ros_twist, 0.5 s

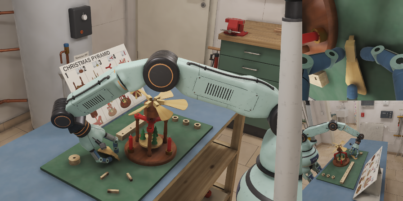R 506 161 39, -27 -53 -80, 66 50 -56, 52, tips 0 -21 147, 18 10 147, -52 29 146. Base. Camera -161 903 738, 50 -75 -44, -83 -56 2

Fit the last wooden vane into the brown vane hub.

twist: {linear: {x: 0.000, y: 0.000, z: 0.000}, angular: {x: 0.00, y: 0.00, z: 0.00}}
gripper: {position: 0.045}
thumb: {thumb_x: 0.000, thumb_y: 0.008, thumb_z: 0.002}
index: {index_x: -0.006, index_y: -0.003, index_z: 0.002}
middle: {middle_x: 0.005, middle_y: 0.002, middle_z: 0.002}
cmd_vel: {linear: {x: 0.000, y: 0.000}, angular: {z: 0.000}}
